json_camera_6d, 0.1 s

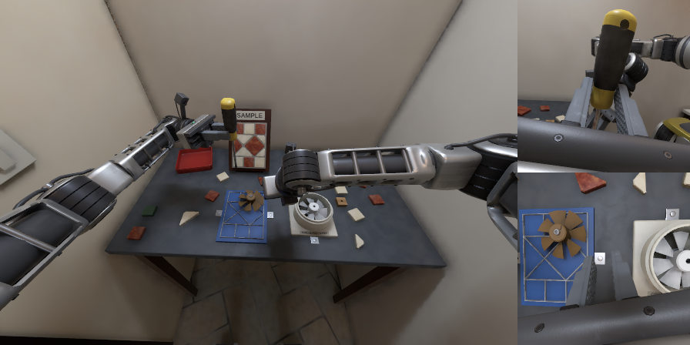R 59 63 506, -7 33 94, 99 -12 12, 19. L -75 -102 431, 89 12 -43, -40 64 -65, 27. Base. Head 0 45. Camera 525, 0 -71 -71
{"right": {"position": [0.059, 0.063, 0.506], "rotation": [-0.151, -0.938, 0.312, 0.986, -0.120, 0.117], "gripper": 0.019}, "left": {"position": [-0.075, -0.102, 0.431], "rotation": [-0.199, -0.754, -0.626, -0.401, 0.645, -0.651], "gripper": 0.027}, "base": [0.000, 0.000, 0.000], "head": [-0.001, 0.785]}

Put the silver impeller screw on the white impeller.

{"right": {"position": [0.008, 0.052, 0.516], "rotation": [-0.365, -0.900, 0.236, 0.909, -0.290, 0.300], "gripper": 0.019}, "left": {"position": [-0.075, -0.102, 0.431], "rotation": [-0.201, -0.754, -0.625, -0.400, 0.646, -0.650], "gripper": 0.000}, "base": [0.000, 0.000, 0.000], "head": [-0.002, 0.785]}
